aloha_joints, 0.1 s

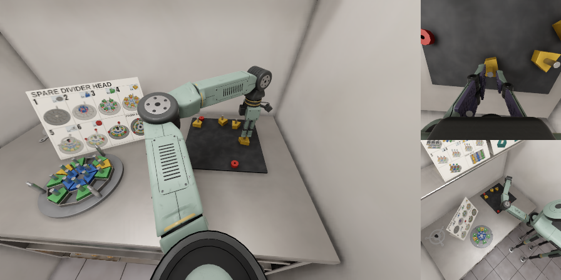R joints -26 108 89 87 72 92 28, 748 -183 82, 0 0 -100, 100 1 0, 20. Torso joints 592. Base. Camera 239 -2 507, 73 -2 -68, -2 -100 0
[-0.454, 1.886, 1.545, 1.525, 1.261, 1.609, 0.482, 0.17, 0.592, 0.000, 0.000, 0.000]

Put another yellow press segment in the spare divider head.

[-0.457, 1.865, 1.564, 1.543, 1.281, 1.585, 0.473, 0.17, 0.592, 0.000, 0.000, 0.000]
